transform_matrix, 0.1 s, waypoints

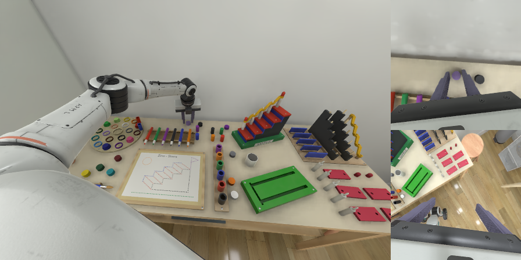R 329 -419 1107, 17 -4 -98, -26 -97 0, 128. L 659 372 778, 24 18 -96, 60 -80 0, 38. Base. Head 29 43. Camera 143 40 1275, 64 35 -68, 48 -88 0
right matrix: 0.951 -0.261 0.168 0.329 -0.257 -0.965 -0.043 -0.419 0.174 -0.002 -0.985 1.107; gripper: 0.128
left matrix: 0.768 0.596 0.236 0.659 0.569 -0.803 0.176 0.372 0.294 -0.001 -0.956 0.778; gripper: 0.038
base: 0.000 0.000 0.000
head: 0.499 0.754

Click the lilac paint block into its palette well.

right matrix: 0.954 -0.251 0.162 0.328 -0.248 -0.968 -0.040 -0.418 0.166 -0.002 -0.986 1.107
left matrix: 0.764 0.599 0.242 0.659 0.571 -0.801 0.179 0.372 0.301 0.001 -0.954 0.775
head: 0.497 0.754
